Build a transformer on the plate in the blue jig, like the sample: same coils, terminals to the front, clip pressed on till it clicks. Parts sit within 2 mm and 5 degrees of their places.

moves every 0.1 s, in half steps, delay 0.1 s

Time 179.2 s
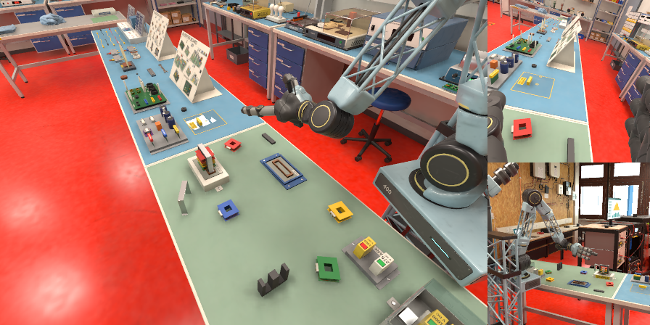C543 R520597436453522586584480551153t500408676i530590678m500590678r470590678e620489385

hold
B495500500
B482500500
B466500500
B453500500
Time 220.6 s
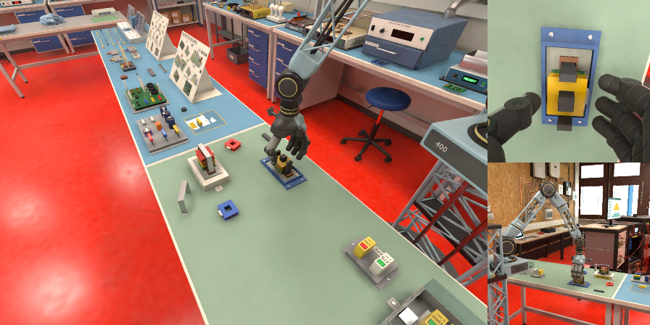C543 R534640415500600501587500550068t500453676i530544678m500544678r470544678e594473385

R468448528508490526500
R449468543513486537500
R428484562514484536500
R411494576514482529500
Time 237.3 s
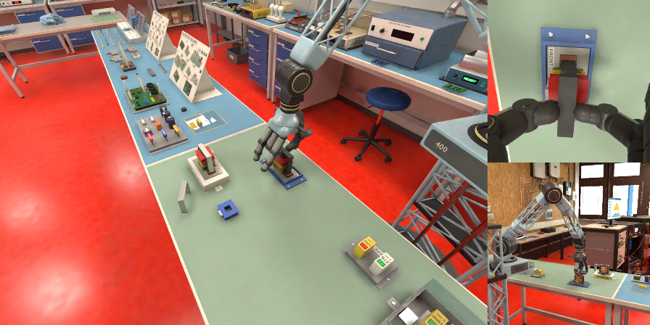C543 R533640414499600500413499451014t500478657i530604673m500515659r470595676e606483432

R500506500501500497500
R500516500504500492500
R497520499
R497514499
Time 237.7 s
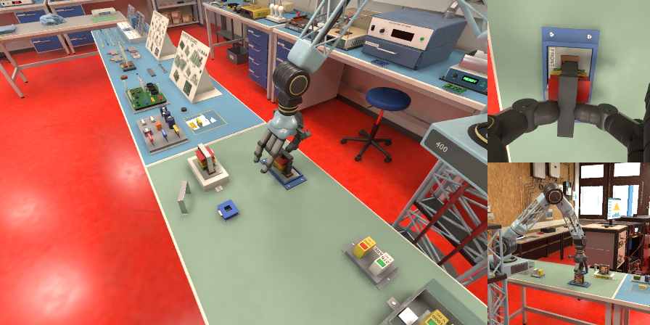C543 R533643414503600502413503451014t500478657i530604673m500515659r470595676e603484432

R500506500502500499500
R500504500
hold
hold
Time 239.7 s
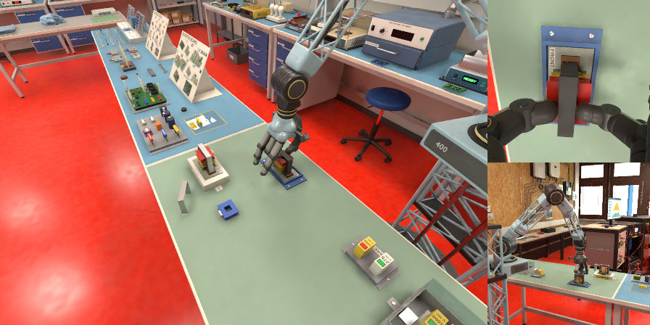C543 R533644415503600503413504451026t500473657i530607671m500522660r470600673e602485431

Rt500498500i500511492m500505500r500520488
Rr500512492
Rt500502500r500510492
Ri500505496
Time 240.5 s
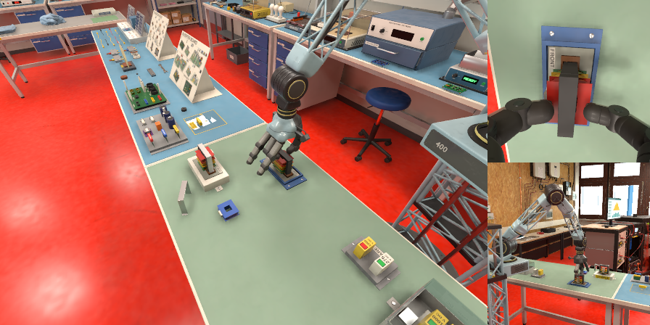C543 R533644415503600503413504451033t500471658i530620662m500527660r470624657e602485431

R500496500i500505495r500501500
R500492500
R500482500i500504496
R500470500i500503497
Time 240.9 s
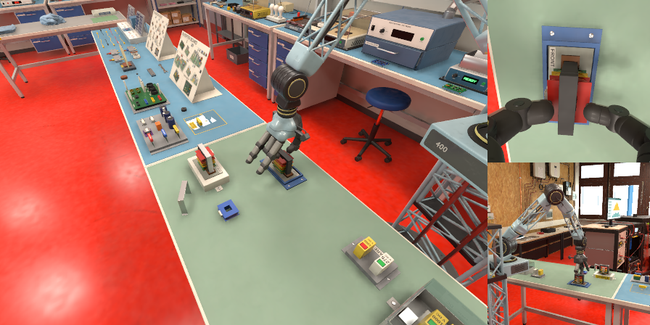C543 R533642415503600503413504451033t500471658i530620661m500527660r470625657e603484431

R495462496501496504500i500503497
R487458492501488509500
R474462486503482515500t500496500i500503497m500504500
R460468483504478524500t500492500i500503497m500507500
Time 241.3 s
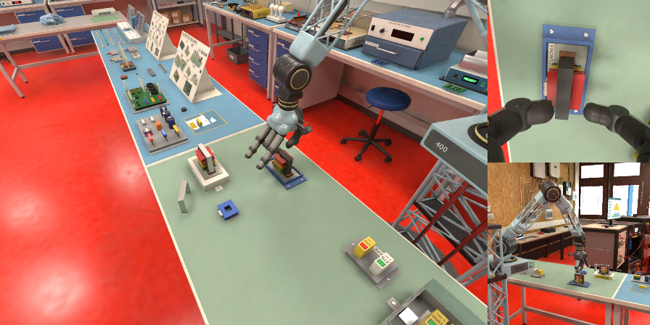C543 R530634413497600504416499445034t500471658i530619662m500528660r470625657e608479428

R446472476505476530500t500490505i500503497m500510505e512476471
R434474469508474533500t500488510i500506494m500511510e502478463
R424476464509472532500t500488514m500512514e489484457
R413480459509472528500t500488514m500511514e475494459
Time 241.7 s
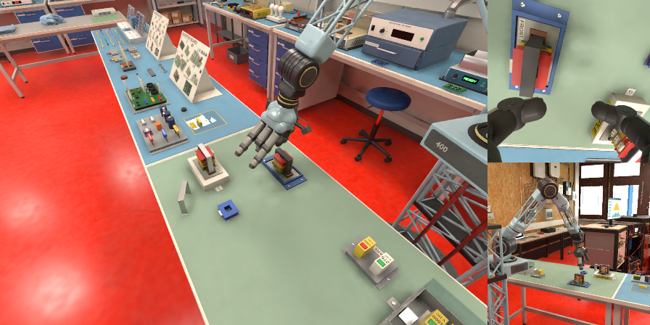C543 R516629407474597506430485430060t500458666i530618663m500541669r470625657e608475422

R405482457509470521500t500488509m500510508e463510474
R398484457508470512500t500489505m500510504
R396488459509470506500t500489501m500510501
R395490457509470503500t500491500m500510501
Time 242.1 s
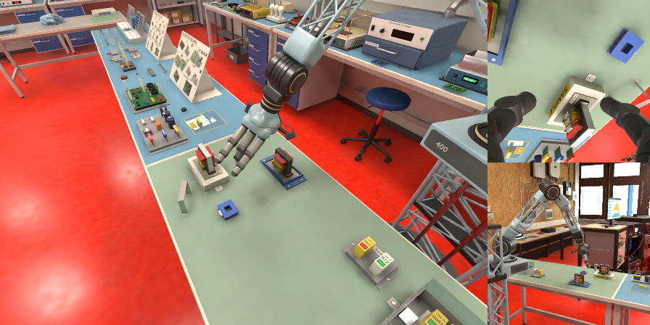C543 R493625397464593504450485415091t500441677i530619662m500556678r470625657e600480420

R394494455509470503500m500506500
R395496457509470503500e438560512
R396502459508470497500e432568509
R396504459507470488500m500501500
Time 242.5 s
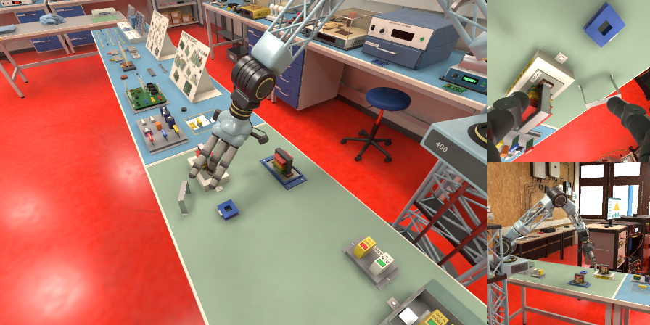C543 R474625389464593502468490406099t500438676i530619662m500560678r470625657e586493422

R401508460507472481500
R416514467506476477500e417594480
R429516473504478473500e420596469
R440520475501478473500
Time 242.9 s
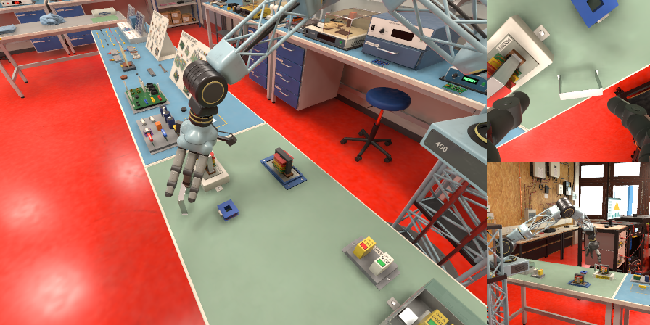C543 R456627382481598501485498401099t500438676i530619662m500560678r470625657e569513419

R448526479501480473500
R460530486502484477500
R471532488501486483500
R485526496501490490500
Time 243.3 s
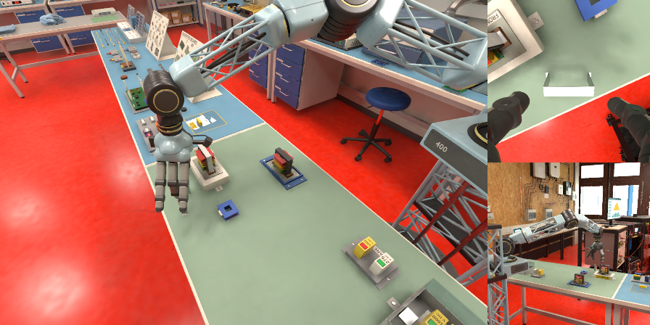C543 R447634378499600499499499400099t500438676i530619662m500560678r470625657e556532410

R494520499501494497500
hold
hold
R500500500500500500500
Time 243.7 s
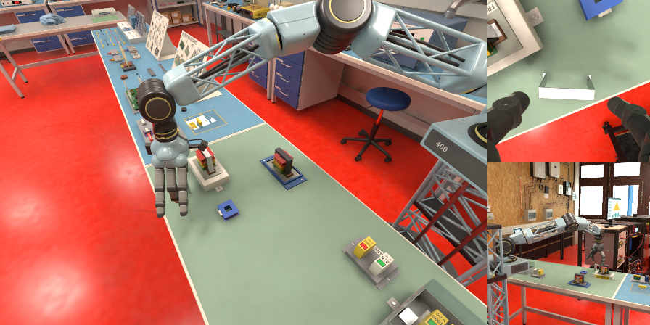C543 R447636378500600500501500400099t500438676i530619662m500560678r470625657e554535408

hold
R500500500
R500500500
R498512501
R497528502
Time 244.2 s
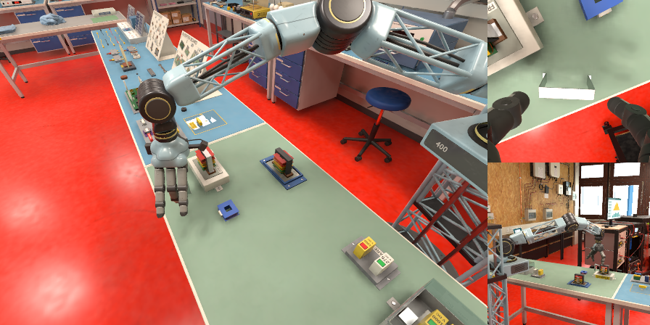C543 R447636378500600500501500400099t500438676i530619662m500560678r470625657e554535408

R498540501
R500542500
R500536500
R500528500t500502500m500499500
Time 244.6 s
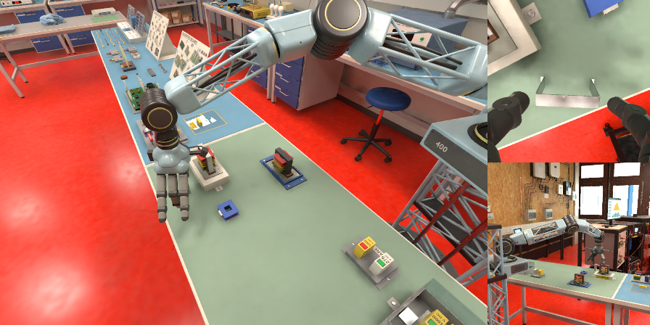C543 R447645378500600500501500400099t500438676i530619662m500560678r470625657e553540408

R501520502t500505500m500496500
R501512502
Rm500496500
R500502500m500495500
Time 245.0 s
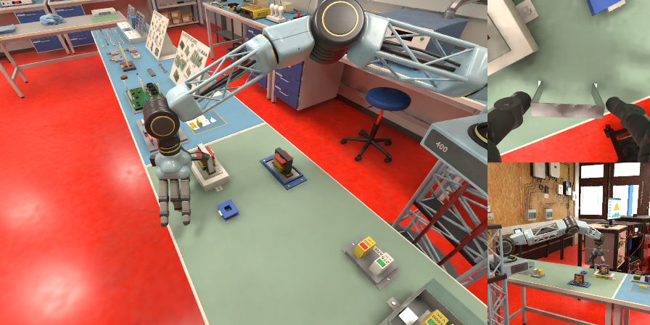C543 R447648378500600500501500400092t500442676i530619662m500557678r470625657e552541408

hold
Rt500502500m500495500
Rm500495500
Rt500503500m500495500
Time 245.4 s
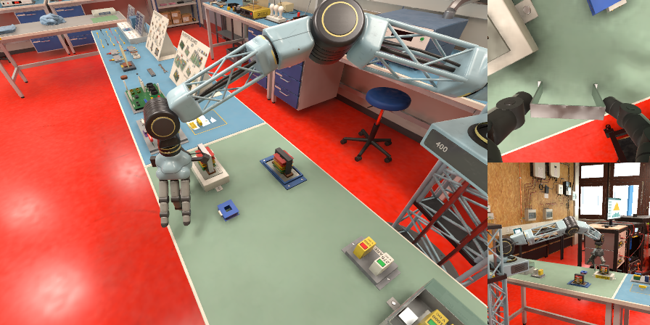C543 R447648378500600500501500400085t500443676i530619662m500552678r470625657e552541408

Rt500504500m500495500
Rt500499500m500499500
Rt500504500i500505496m500493499r500499501
Rt500509499i500501499m500486498r500495504
R500498500t500513499i500496503m500481497r500491507
R500492500i500492506r500492507
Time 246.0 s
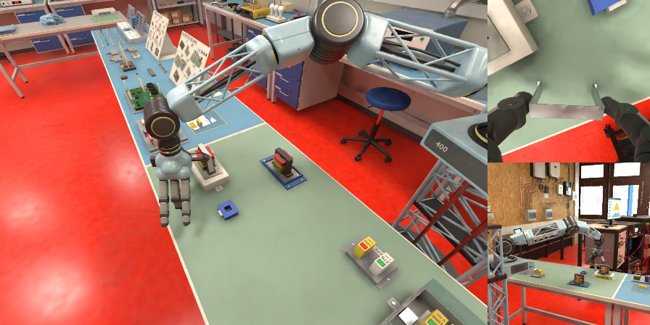C543 R447648378500600500501500400081t500445676i530619662m500548678r470621660e552541408

R500482500t500514499i500493505m500480497r500492506
R503464501501498502500i500497502r500492506
R506448501i500499500r500492505e515466509
R515430504501496509500r500492505e532440530
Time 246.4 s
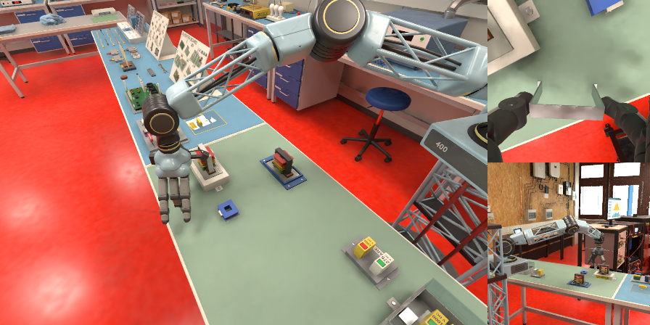C543 R447643378499600500502500400080t500445676i530607671m500548678r470611668e554537408

R527420508501494516500r500492505
R542420516501490523500i500504497r500492505
R551428519502490528500
R560438522503490529500
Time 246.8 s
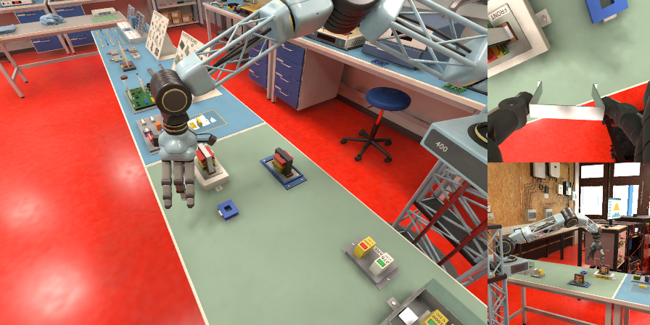C543 R453628381486599501506502400080t500445676i530602674m500548678r470602673e567516418

R573442526504490528500e599390540
R585446530505488526500e603394533
R599452538506486520500e608398525
R614456545508486512500e612404517
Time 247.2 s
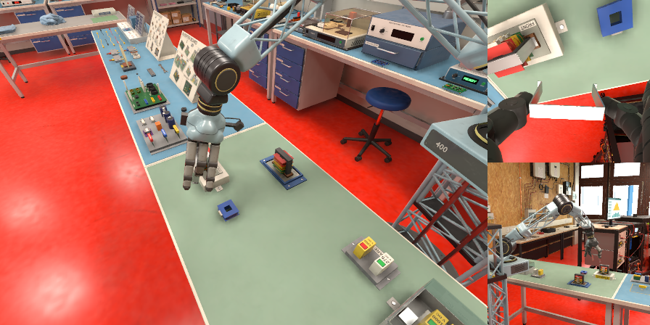C543 R470615388464593502515508401080t500445676i530602674m500548678r470600675e588492425

R626466549509484503500e609420517
R627476550509484496500e605434517
R628486552510484493500e599444516
R628496552509484489500
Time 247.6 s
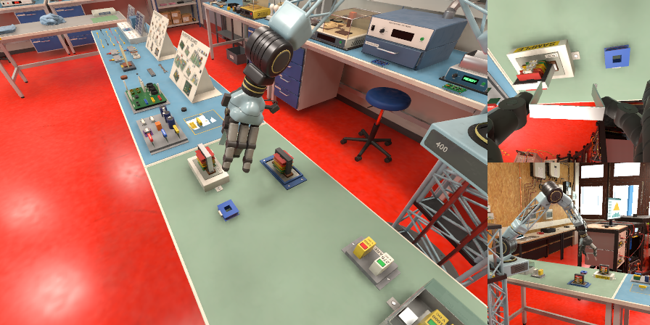C543 R493609397462593504524514404080t500445676i530602674m500548678r470600675e611477428

R625506552507484481500
R618516551504484473500
R603526547500484464500e540520560
R591534540497486459500e516540571
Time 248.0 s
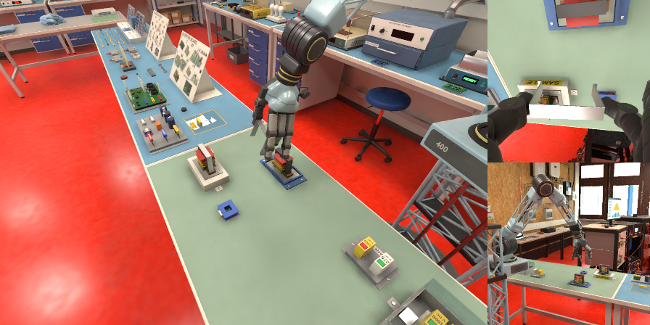C543 R519611408474596505537515408080t500445676i530602674m500548678r470600675e625474434

R569540531493488461500
R547542524493488468500
R527538511496492479500
R512532504498494489500
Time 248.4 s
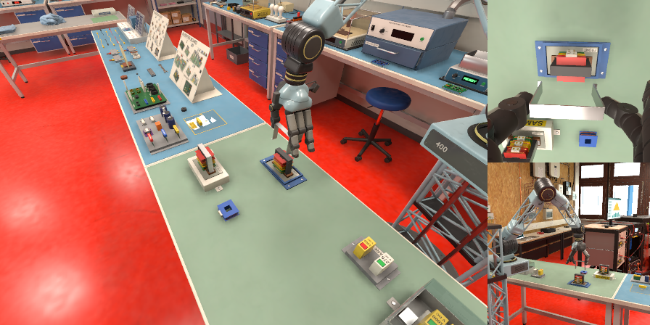C543 R533619414497600500548502412080t500445676i530602674m500548678r470600675e623482445

R503518501499498496500
R500506500501500497500
hold
hold
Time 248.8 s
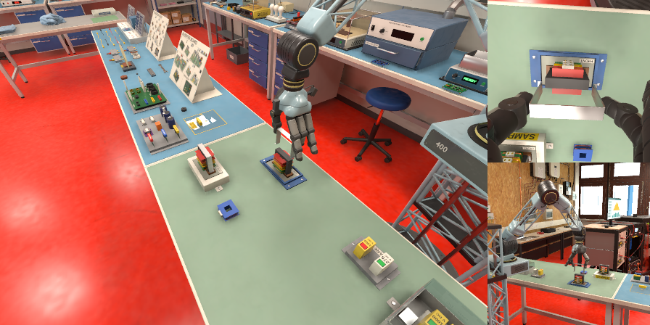C543 R534622414500600500549500413080t500445676i530602674m500548678r470600675e621484446

R498512501
R497524502498500501500
R497526499
R499518498
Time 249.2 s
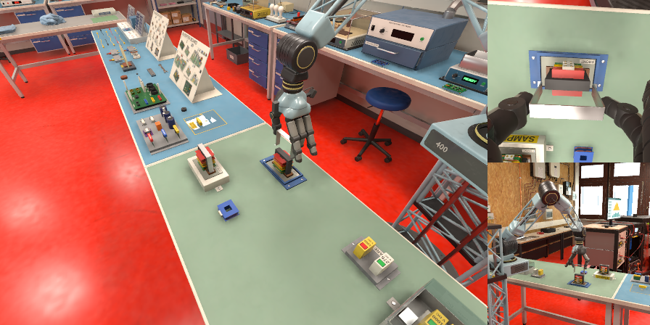C543 R534625414500600499549499413080t500445676i530602674m500548678r470600675e619486447

R501514497
R500516500
R501522502
R500528500
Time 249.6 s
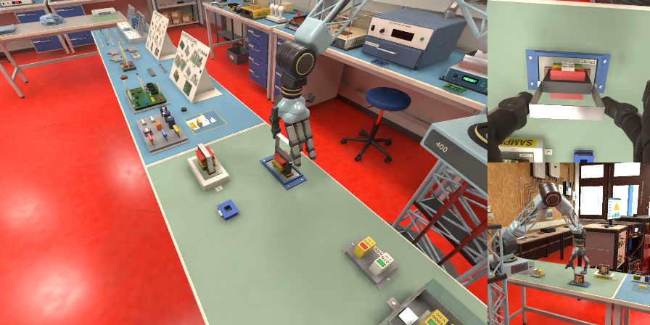C543 R534629414500600499549499413080t500445676i530602674m500548678r470600675e617487448

R500532500
R500534500
R500532500e482520509
R500532500e482520509
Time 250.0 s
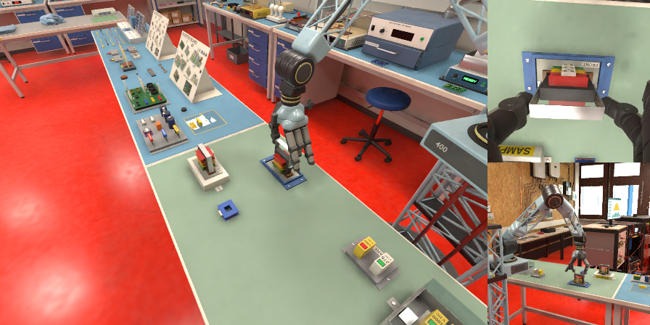C543 R534636414500600499549499413080t500445676i530602674m500548678r470600675e613491449

R500534500e483518507
R500532500e483516504
R500522500e488510503
R500510500e494506502
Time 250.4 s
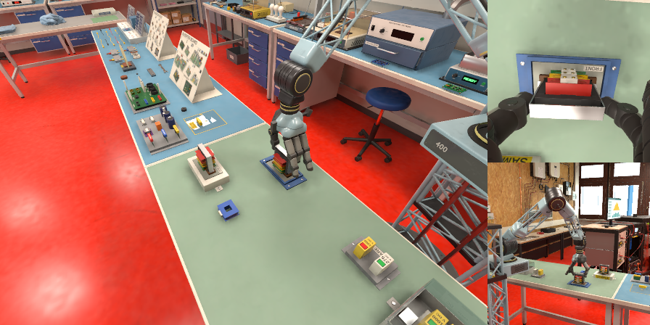C543 R534642414500600499549499413080t500446676i530602674m500548678r470600675e610494450

R502504499
hold
R500500500
hold
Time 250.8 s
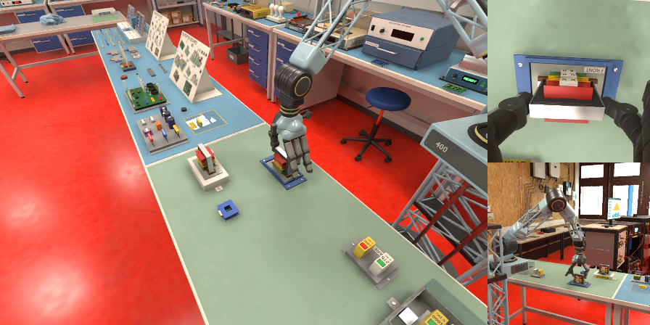C543 R534643414500600499549499413080t500446676i530602674m500548678r470600675e610495450

Rt500518498i500507495m500474496r500501499
Rt500532494i500509494m500453486r500503498
R500504500t500547487m500434472r500502498
R500508500t500547487i500506496m500434471r500499500
R500512500t500548486m500433470r500496502
R502518499i500503498r500494503
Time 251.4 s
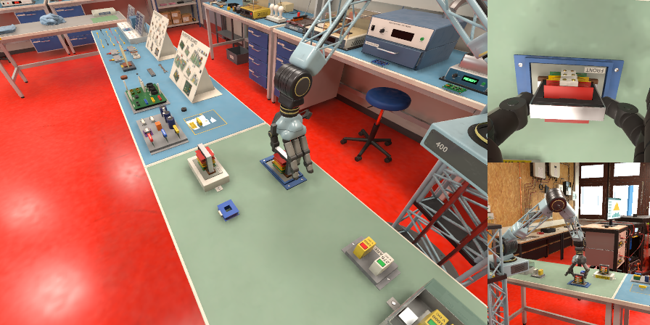C543 R534644414500600499549499413078t500448675i530605672m500548677r470600674e610495450

R502524499m500432470
R502530499
R501532497
hold
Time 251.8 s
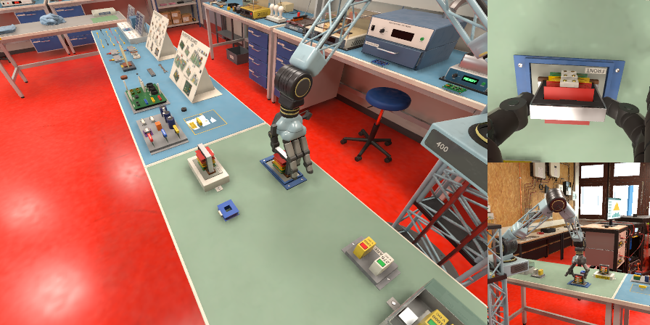C543 R534644414499600499549500413077t500448675i530605672m500548677r470596676e609495450

R500532500
hold
hold
R501518497
R501506497
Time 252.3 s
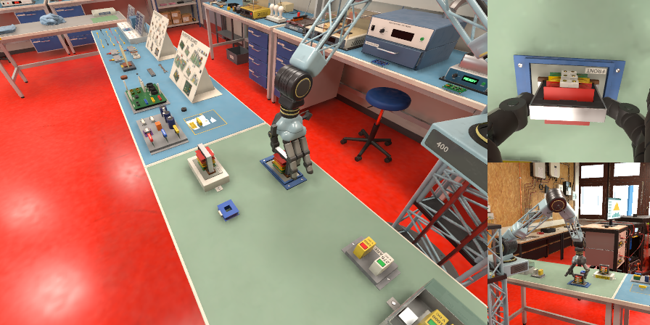C543 R534644414499600499549500413077t500448674i530605672m500548677r470595676e609495450

R501500497
R501496497
R499494498
R499492498
hold
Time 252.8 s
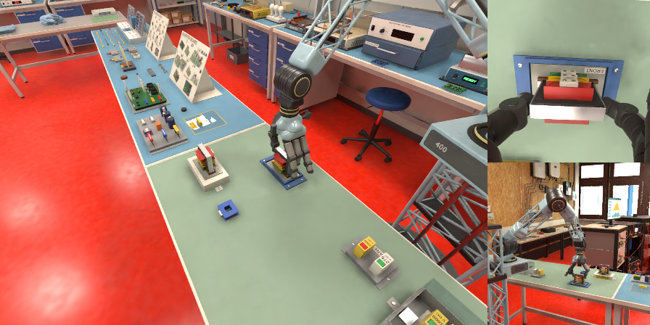C543 R534644414500600499549499413078t500447675i530605672m500548677r470595676e610495450

R500492500
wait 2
R500496500
R500500500t500537492i500502499m500446481
R499500498t500513499i500501500m500480497
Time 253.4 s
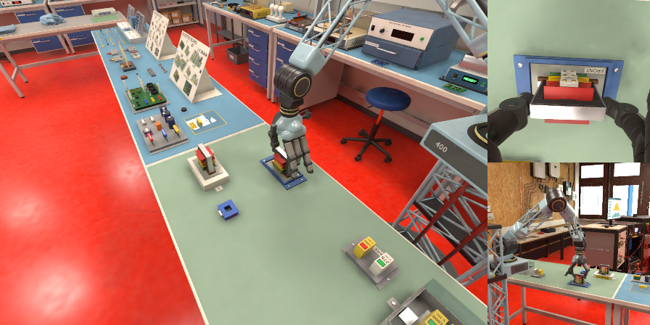C543 R534644414500600499549499413078t500448675i530606672m500548677r470595676e609495450

R501500497t500500501m500500501
Rt500499501m500500501
Rm500500501
Rt500500501m500499500
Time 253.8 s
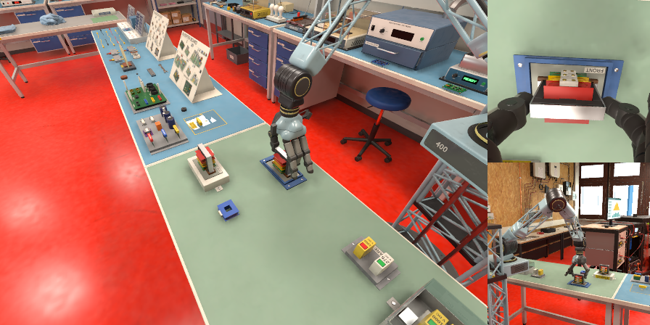C543 R534644414500600499549499413083t500444676i530605672m500551678r470595676e609494450

Rt500498500i500502499m500502500r500502499
Rt500496500i500508495m500505500r500511494
Rt500493500i500512491m500509500r500517491
Rt500492500i500509493m500509500r500516490
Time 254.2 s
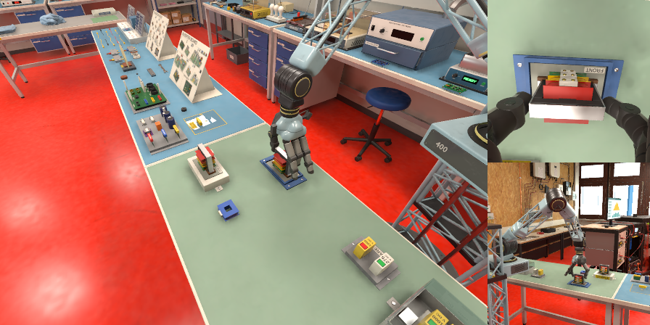C543 R534644414500600499549499413091t500441676i530610669m500555678r470605672e609494450

Rt500495500i500513490r500516489
Rt500498500i500513490r500512491
Rm500501500r500510492
Ri500505495r500505495
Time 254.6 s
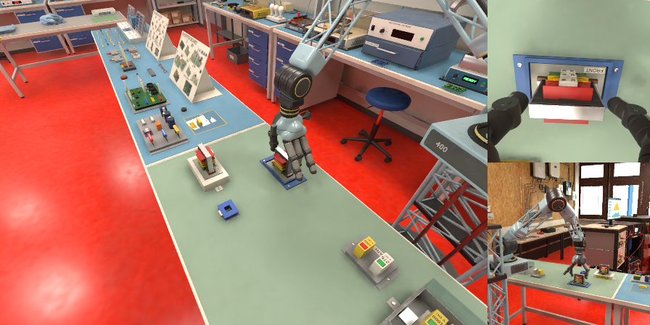C543 R534644414500600499549499413101t500437676i530622659m500561678r470622659e609494450

Ri500503497r500502498
Rr500505496
Rr500503497
R500498500t500498500m500502500r500504497
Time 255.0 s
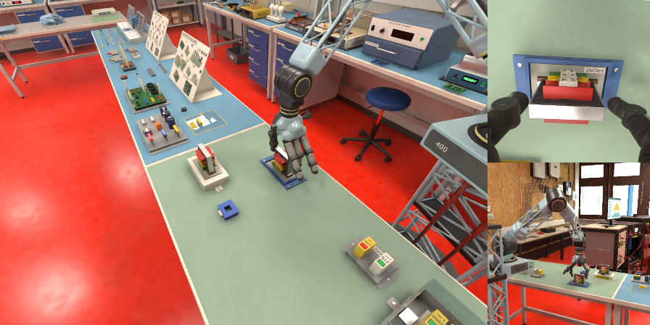C543 R534644414500600499549499413101t500437676i530624657m500561678r470623658e609494450

R500494500t500494500m500506500
R500486500t500491500m500509500
R500470500t500489500m500511500e517488501
R500454500t500490500m500510500e525480498
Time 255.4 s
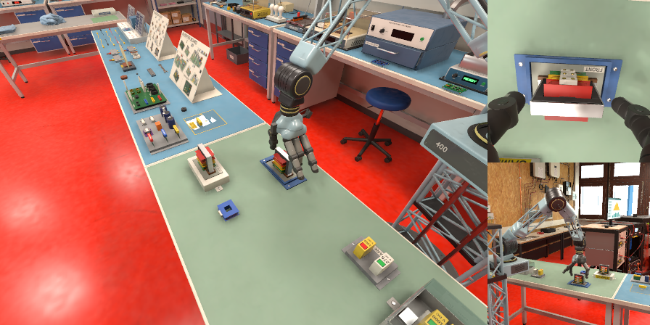C543 R534641414500600499549499413116t500429676i530624657m500569679r470624658e611493450

R500438500e533470492
R500424500e539464486
R500406500e547456481
R502398499502500503500e554450474
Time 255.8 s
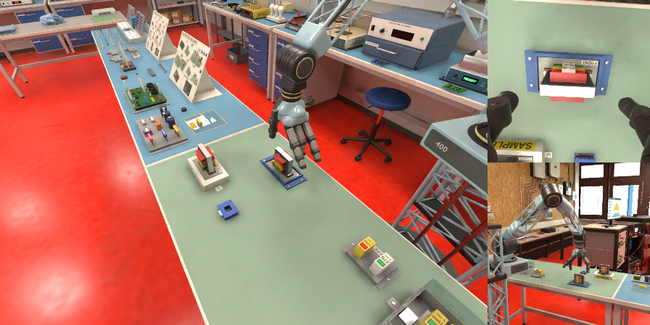C543 R534622414499600499549500413129t500423676i530624657m500575679r470624658e619485447

R503422501507500517500
R504456499509500532500
R506482498510500537500
R505490497508500531500
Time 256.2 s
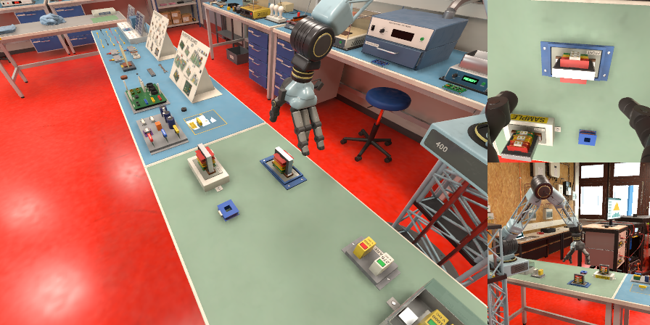C543 R534614414481598505548513413129t500423676i530624657m500575679r470624658e632472437

R503496498504500521500
R502498499502500513500
hold
R500500500501500502500
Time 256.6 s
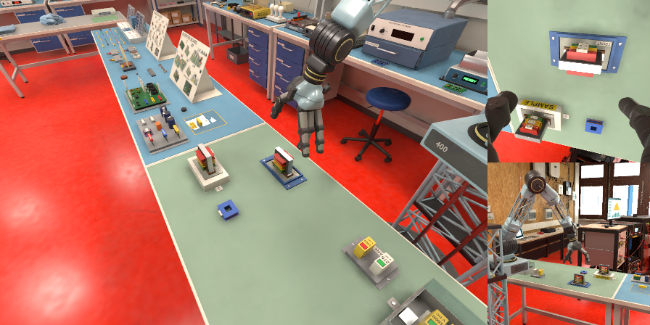C543 R534613414471595507546520413129t500423676i530624657m500575679r470624658e635467430

hold
hold
hold
hold
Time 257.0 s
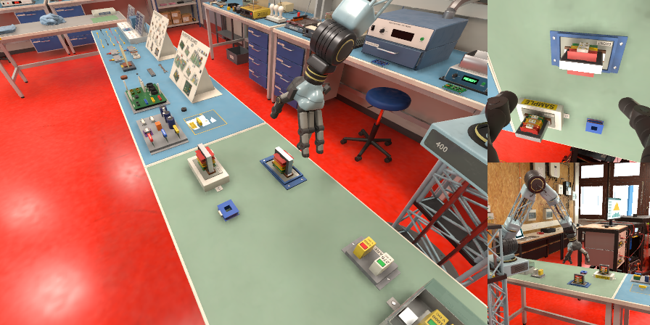C543 R534613414471595508545521413129t500423676i530624657m500575679r470624658e635467430

hold
hold
hold
hold
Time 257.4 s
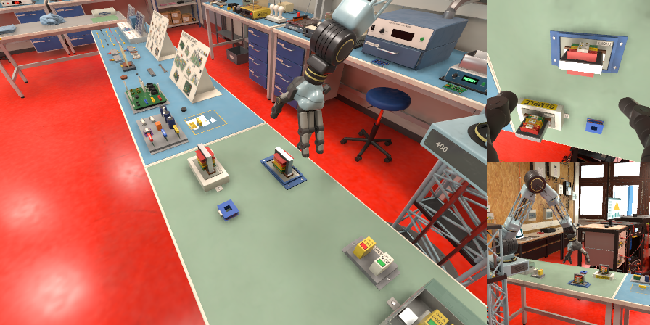C543 R534613414471595508545521413129t500423676i530624657m500575679r470624658e635467430

hold
hold
hold
hold
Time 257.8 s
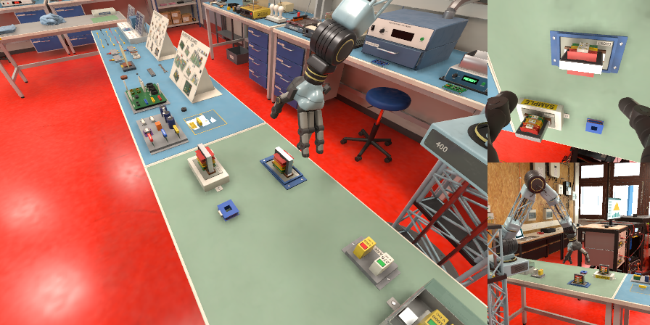C543 R534613414471595508545521413129t500423676i530624657m500575679r470624658e635467430

done
